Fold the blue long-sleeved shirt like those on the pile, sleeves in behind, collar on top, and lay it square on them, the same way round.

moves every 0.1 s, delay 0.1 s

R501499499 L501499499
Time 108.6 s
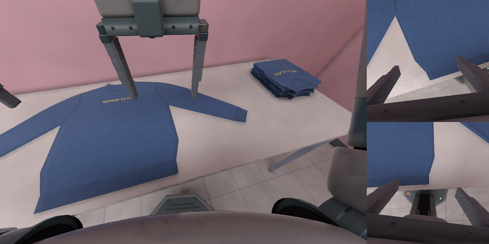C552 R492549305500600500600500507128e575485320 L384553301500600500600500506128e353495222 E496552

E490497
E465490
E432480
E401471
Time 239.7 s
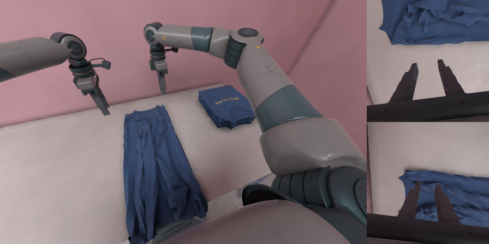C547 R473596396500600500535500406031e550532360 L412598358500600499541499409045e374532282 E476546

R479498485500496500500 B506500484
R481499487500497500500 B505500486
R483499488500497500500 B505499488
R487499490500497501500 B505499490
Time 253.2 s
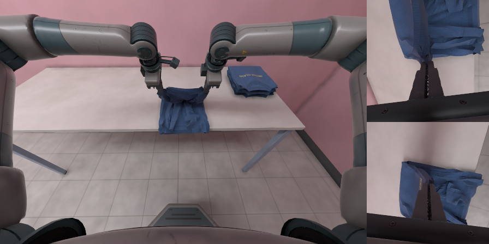C549 R531590377500590544500544410003e612524323 L475590376500590544500544410003e394523323 E500549

hold
hold
hold
hold
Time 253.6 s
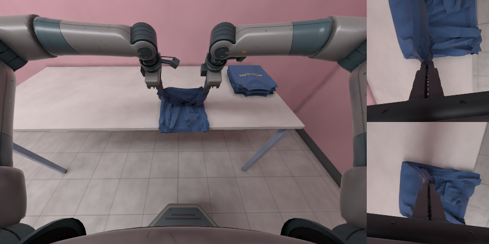C550 R531591376500590543500543410003e612523322 L475590376500590543500543410003e394522322 E500549

hold
hold
hold
hold
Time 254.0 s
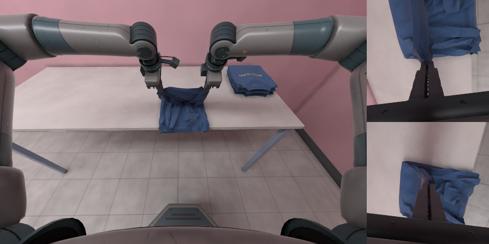C549 R531590377500590543500543410003e612523323 L475590376500590544500544410003e394523322 E500549

hold
L500498498
hold
hold
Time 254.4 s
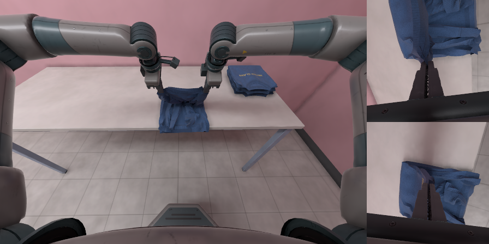C549 R531590376500590543500543410003e612523323 L475590375500590544500544410003e394522322 E500549

hold
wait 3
R500503495503500500500 L500503495503500500500
R500508491506500500500 L500509492506500500500
R501515485509500500500 L500516487509500500500
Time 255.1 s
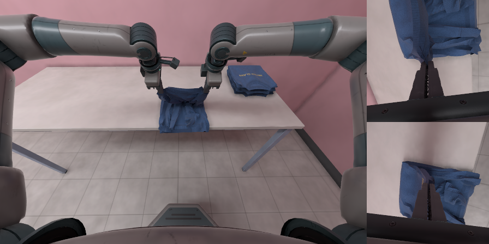C549 R531591376500589545500545411003e612523323 L475591375500589545500545411003e394522322 E500549

R501520481511500500500 L500520483511500500500
R501523479512500500500 L501523481512500500500
R500524479513500500500 L501525480513500500500
R500525479513500500500 L501525480513500500500
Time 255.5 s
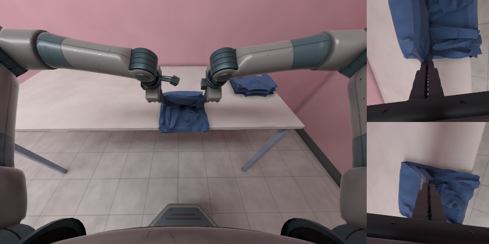C549 R531599369500582558500558418003e614529323 L475599369500582558500558418003e392528323 E500549

R500525479513500500500 L501525480512500500500
R500525479512500500500 L501524480512500500500
R500524479512500499500e489525510 L501525480511500500500e511525511
R500525479511500499500e487527512 L501525479511500500500e513528511
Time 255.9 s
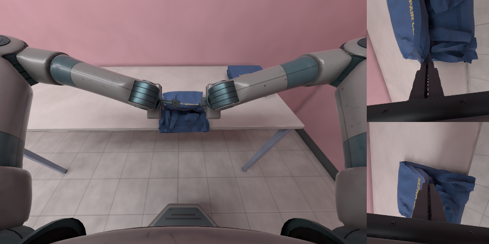C549 R531608363500572569500569428003e612537326 L475608363500573569500569427003e395536326 E500549

R500525480511500500500e485531511 L501525479511500500500e515532511
R500526480511500500500e484535511 L500526479511500500500e517536511
R501526480512500500500e482539510 L500526480512500500500e520539511
R501526481512500500500e481540509 L500526481512500500500e521539511
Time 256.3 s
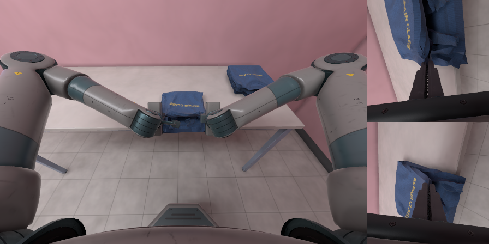C549 R531616357500564577500577436003e608545329 L476616357500564576500576436003e399544329 E500549

R499526482511500500500 L501525481512500500500
R497523484509500500500 L501521484510500500500
R498516488508500500500e452480517 L500515488507500500500
R500508493e455463515 L500509493504499500500
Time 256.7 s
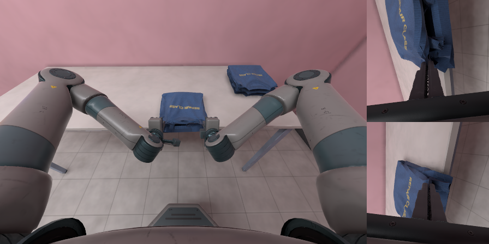C549 R530625350499554584500584446003e598558333 L476624351500553585500585447003e407560333 E500549

R501501498503501499500
L499501498501500500500
hold
hold
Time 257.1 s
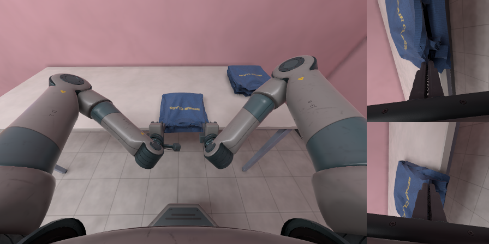C549 R531626350501551586500586449003e590550336 L476626350500552586500586448003e408562333 E500549

hold
hold
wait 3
R501499499500500500525 L500499498500500500525
hold
